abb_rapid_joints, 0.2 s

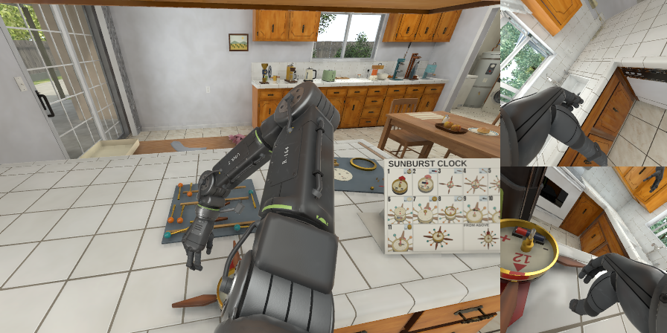R joints 15 118 -57 116 -24 47 64, 274 -415 78, 3 0 -100, 19 98 0, 36, tips 12 15 104, 20 64 105, 6 64 105, -8 34 55, -18 33 50. L joints -2 119 25 105 108 -68 27, 466 360 389, 0 0 -100, -100 0 0, 81, tips 13 10 103, 18 -89 104, 3 -90 105, -11 -90 102, -24 -88 86. Torso joints 797. Base. Head -77 30. Camera 72 -89 572, 19 -85 -50, -98 -22 0
T_ROB_R: MoveAbsJ [15.0,118.1,-57.3,115.9,-23.8,46.8,64.3], vmax, fine, tool0;
T_ROB_R: g_MoveTo 36.2;
T_ROB_R: Set_thumb [12.1,15.2,104.4];
T_ROB_R: Set_index [20.2,64.3,104.9];
T_ROB_R: Set_middle [5.7,63.7,104.8];
T_ROB_R: Set_ring [-8.4,33.7,55.1];
T_ROB_R: Set_little [-18.1,32.5,50.0];
T_ROB_L: MoveAbsJ [-2.2,118.9,24.6,105.2,108.0,-67.7,27.3], vmax, fine, tool0;
T_ROB_L: g_MoveTo 80.6;
T_ROB_L: Set_thumb [12.6,10.3,103.3];
T_ROB_L: Set_index [17.7,-89.0,104.3];
T_ROB_L: Set_middle [3.3,-89.5,105.2];
T_ROB_L: Set_ring [-10.6,-90.1,102.1];
T_ROB_L: Set_little [-23.6,-87.9,85.7];
Set_torso [796.6];
Set_base [0.0,0.0,0.0];
Set_head [-77.2,29.9];

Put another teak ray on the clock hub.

T_ROB_R: MoveAbsJ [16.9,118.8,-62.0,110.4,-15.4,41.6,69.5], vmax, fine, tool0;
T_ROB_R: Set_thumb [12.1,15.0,104.4];
T_ROB_R: Set_index [20.2,64.4,104.9];
T_ROB_R: Set_middle [5.7,63.3,105.2];
T_ROB_R: Set_ring [-8.4,33.8,55.1];
T_ROB_R: Set_little [-17.9,32.4,49.9];
Set_head [-77.1,29.9];
